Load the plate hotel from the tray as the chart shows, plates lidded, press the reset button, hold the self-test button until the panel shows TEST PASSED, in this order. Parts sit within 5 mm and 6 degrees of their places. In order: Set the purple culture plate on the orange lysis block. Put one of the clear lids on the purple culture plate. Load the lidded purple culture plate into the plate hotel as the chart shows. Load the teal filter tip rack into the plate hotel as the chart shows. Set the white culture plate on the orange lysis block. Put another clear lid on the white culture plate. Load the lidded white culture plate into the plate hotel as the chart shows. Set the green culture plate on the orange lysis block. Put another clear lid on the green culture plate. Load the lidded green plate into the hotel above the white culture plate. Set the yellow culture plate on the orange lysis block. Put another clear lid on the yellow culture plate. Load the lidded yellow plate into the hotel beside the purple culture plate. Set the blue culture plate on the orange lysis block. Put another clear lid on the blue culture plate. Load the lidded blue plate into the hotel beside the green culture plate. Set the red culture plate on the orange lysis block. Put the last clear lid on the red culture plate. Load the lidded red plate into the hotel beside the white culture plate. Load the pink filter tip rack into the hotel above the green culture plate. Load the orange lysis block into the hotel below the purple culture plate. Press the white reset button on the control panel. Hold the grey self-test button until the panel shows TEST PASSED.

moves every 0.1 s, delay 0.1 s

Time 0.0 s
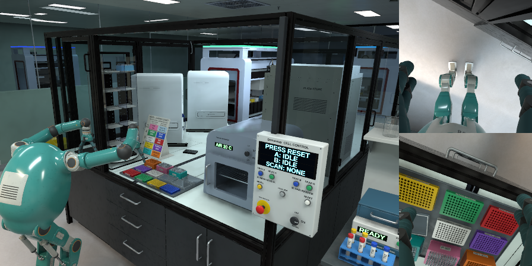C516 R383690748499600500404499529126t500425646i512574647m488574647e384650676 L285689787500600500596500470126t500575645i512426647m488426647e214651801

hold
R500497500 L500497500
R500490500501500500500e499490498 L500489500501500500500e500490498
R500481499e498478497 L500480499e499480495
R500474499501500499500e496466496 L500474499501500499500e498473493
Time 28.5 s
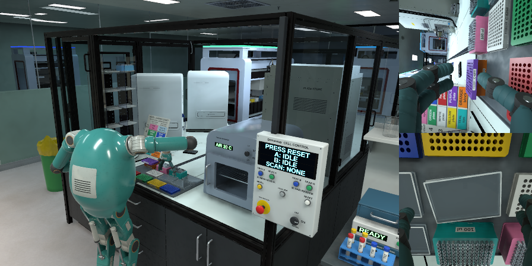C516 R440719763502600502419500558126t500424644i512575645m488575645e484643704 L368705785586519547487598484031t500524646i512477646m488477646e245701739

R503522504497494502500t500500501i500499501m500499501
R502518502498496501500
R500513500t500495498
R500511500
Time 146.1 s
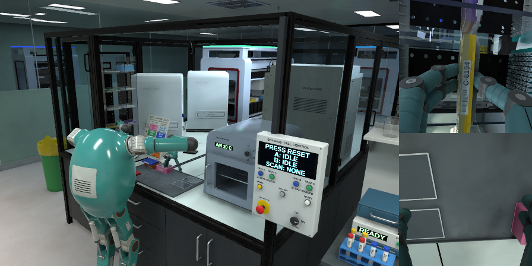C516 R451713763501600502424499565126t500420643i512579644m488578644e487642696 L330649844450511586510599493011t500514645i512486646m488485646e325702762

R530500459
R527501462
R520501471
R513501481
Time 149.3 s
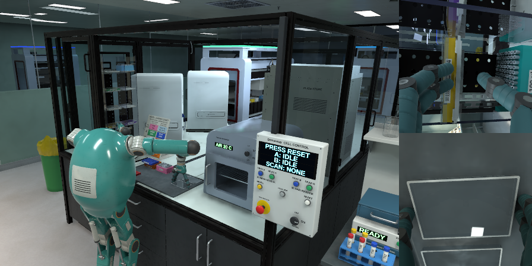C516 R466732740499600499423500564126t500423645i512575646m488575646e489642677 L330656843452513587511599491030t500524645i512477647m488477647e323705759

Rt500501500 L511498490
L512493489
L511490489
Rt500501500 L510488490
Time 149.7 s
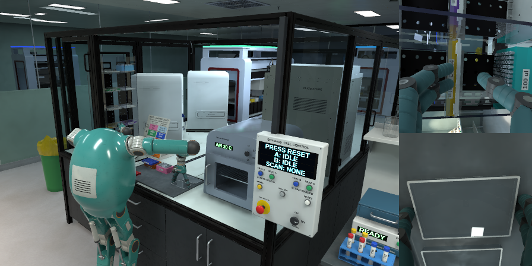C516 R466732740499600499423500564126t500423645i512575646m488575646e489642677 L334655839453513587511599491030t500524645i512477647m488477647e326704757

L509488491
Rm500500499 L506493494
hold
L500500500
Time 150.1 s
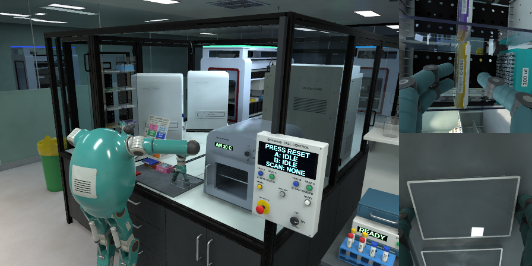C516 R466732740499600499423500564126t500423645i512575646m488575646e489642677 L338650836453513587511599491030t500524645i512477647m488477647e330702758

hold
Rt500507501i500494500m500493501 L500500501
Rm500492501 L500502507e497499505
R500501501t500507501m500492501 L501504514e495498508
R501501501t500501501i500494501m500498501 L501507522
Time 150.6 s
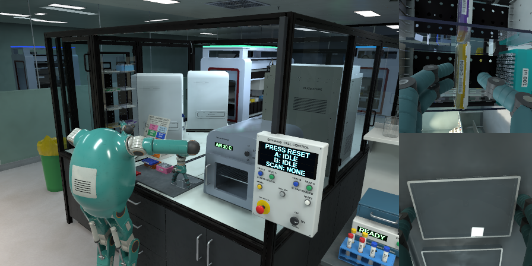C516 R466733740499600499423500564126t500427645i512571646m488570646e489642677 L338651838452513587511599491030t500524645i512477647m488477647e329702759

Rt500509503i500493502m500493502 L501508526
R501500501t500517505i500487504m500486504 L501508523
R501498501t500525505i500483504m500481504 L501506517500500500500
R500491500i500483504 L499503510
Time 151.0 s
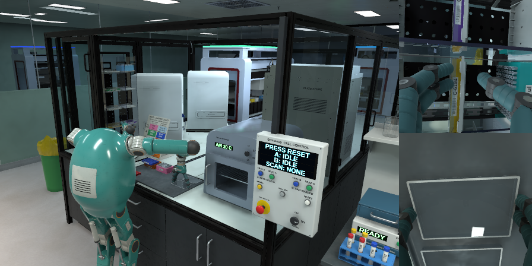C516 R466732741499600499423500564125t500428645i512569646m488569646e489642677 L338654847452513587511599491030t500524645i512477647m488477647e328700762

R499482500t500525505i500483504m500481504 L498501505
R499469500 L497501503
R496461502 L496502502
R488466515e500489510
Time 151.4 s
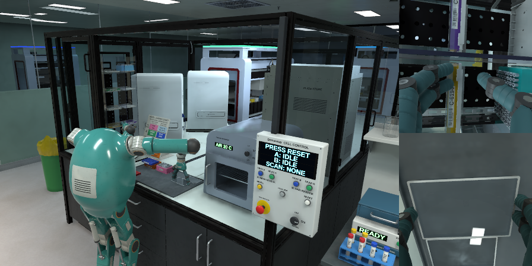C516 R466724741499600499423500564123t500428646i512569647m488569646e489637676 L338655850452513587511599491030t500524645i512477647m488477647e327700763

R479480529e500503529 L500501500
R473490540500500500500 L506501496
R470496544 L510498490
R468498544 L506494482
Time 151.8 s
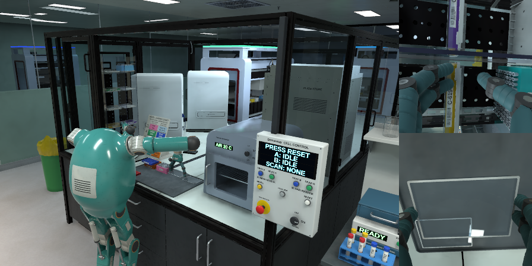C516 R458714752499600499423500564123t500428646i512569647m488569646e489638686 L338655850452513587511599491030t500524645i512477647m488477647e327701763

R468499544 L500490476
R469499545 L496489474
R469499545 L496490476
R468498545501500500500 L498494486
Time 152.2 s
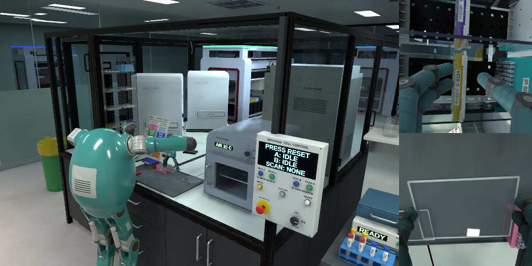C516 R442713774499600499423500564123t500428646i512569647m488569646e480647714 L339651839453513587511599491030t500524645i512477647m488477647e330702759

R468499545 L499498496
R469499545501500499500e468502543
R468499545e465499540
R467498544502500500500 L500500500
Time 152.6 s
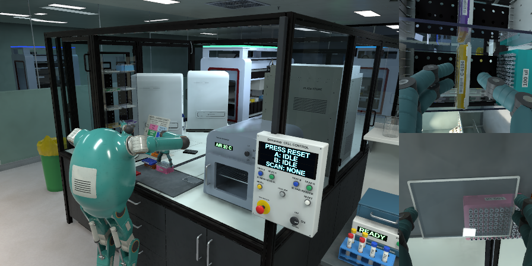C516 R430713792500600499423500564123t500428646i512569647m488569646e470649729 L338650836452514587511599491030t500524645i512477647m488477647e330702758

R466500541502500500500
R463501539503500499500
R461502537504500499500
R460502534505500500500
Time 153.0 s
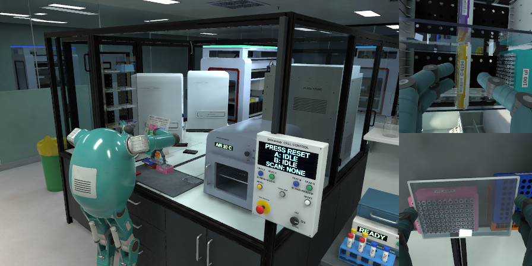C516 R414713811500600501423500564123t500428646i512569647m488569646e451649745 L338650836452513587511599491030t500524645i512477647m488477647e330702758

R463502530505500500500
R472502522504500500500
R481501514503500500500
R491500507
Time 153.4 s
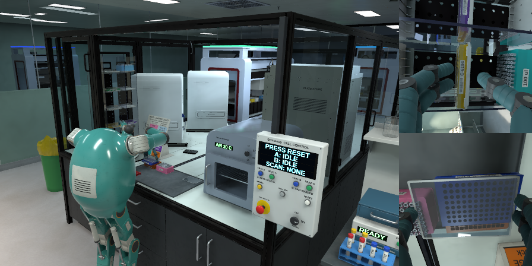C516 R398714824500600507423496564123t500428646i512569647m488569646e433650753 L338650836452514587511599491030t500524645i512477647m488477647e330702758

hold
R500500500501500500500
hold
hold
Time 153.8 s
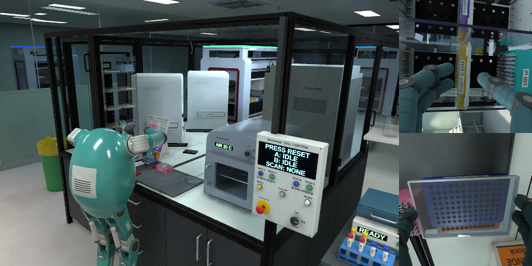C516 R396714825501600508423495564123t500428646i512569647m488569646e430650754 L338650836452513587511599491030t500524645i512477647m488477647e330702758

R500503501 L504500496500503500500
R500506502 L508500492500506500500e497504496
R499508501 L512502488500509500500
R499507501499500500500 L514504486500512500500
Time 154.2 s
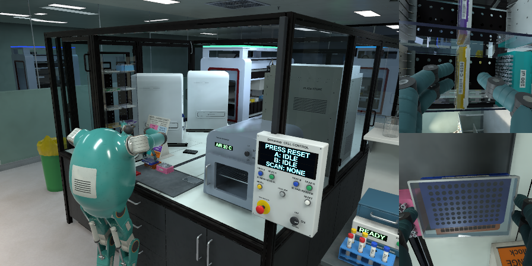C516 R396715826501600509423495564123t500428646i512569647m488569646e430650754 L340650835456513589510599490030t500524645i512477647m488477647e330703757

R499505501 L513510489500514500500
R499502501 L511518493500514500500
R498501502 L508528496500515500500
R498501503 L508535498500518500500
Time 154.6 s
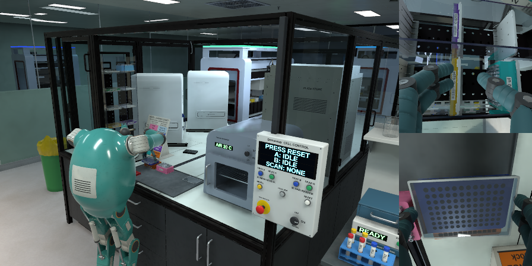C516 R396717826501600508423496564123t500428646i512569647m488569646e428651755 L346654830475514596508599488030t500524645i512477647m488477647e326708750

R499500504 L508538499500519500500e456521479
R501500505 L508539499500518500500e452517482
R501502505498500500500 L507539499500519500500
R500504503496500500500 L508539499500519500500
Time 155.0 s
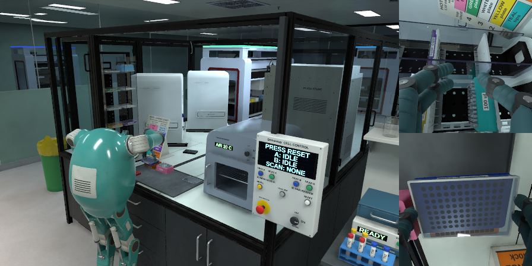C516 R395718828501600508423496564123t500428646i512569647m488569646e425651755 L350671829501513599505599487030t500524645i512477647m488477647e308717741

R500504502496500500500 L508537497500519500500
R500504501496500500500 L510536495499519500500
R500503501497500500500 L512533494499519500500
R500502500498500500500 L515532492499519500500
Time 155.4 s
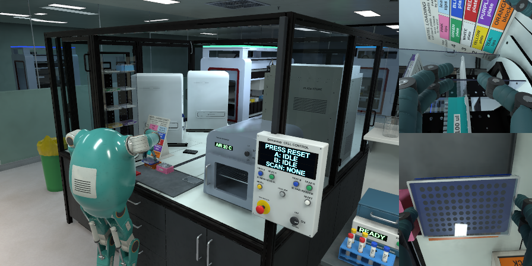C516 R395719829500600501423499564123t500428646i512569647m488569646e416651757 L355687828529514595501599486030t500524645i512477647m488477647e288719734

R500502500 L517529491498519501500
L520527490497519501500
L523526488497519501500e474487519
L525524486497518501500e478486523
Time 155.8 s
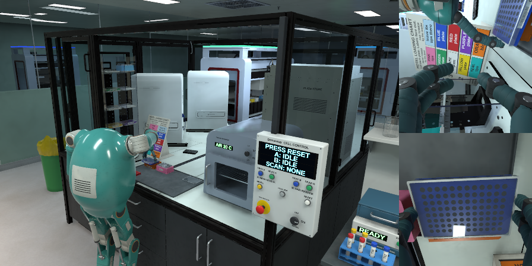C516 R395719829501600499423501564123t500428646i512569647m488569646e413650757 L363700823555516582496599483030t500524645i512477647m488477647e273716736

L527521485497518501500e484485526
L529520485497519502500e489485529
L528519485497518502500e493484531
L525518486497516501500e496483531
